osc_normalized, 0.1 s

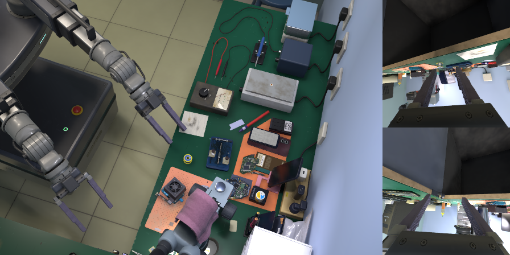R 604 -417 25, 75 -33 -57, 40 91 0, 80. L 714 -112 42, 81 -31 -50, 36 93 0, 49. Camera 936 -665 1157, -15 46 -87, 93 36 3

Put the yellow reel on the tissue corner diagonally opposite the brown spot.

[0.000, 0.000, 0.000, 0.000, 0.000, 0.000, -1.00, 0.043, -0.030, -0.021, 0.009, 0.028, 0.000, -0.22]
